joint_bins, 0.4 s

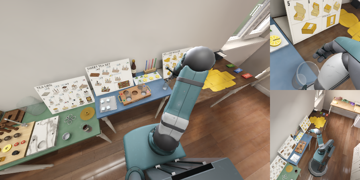R joints 36 33 106 12 30, 542 -315 146, 14 28 -95, 49 -86 -18, 74, tips 15 2 124, 21 91 126, 4 91 125. Torso joints 674. Base. Head -13 53. Camera 13 156 798, 59 -14 -80, -23 -97 0

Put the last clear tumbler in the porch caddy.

128 133 128 123 128 196 128 128 128 128 128 128 128 128 128 128 128 128 128 128 128
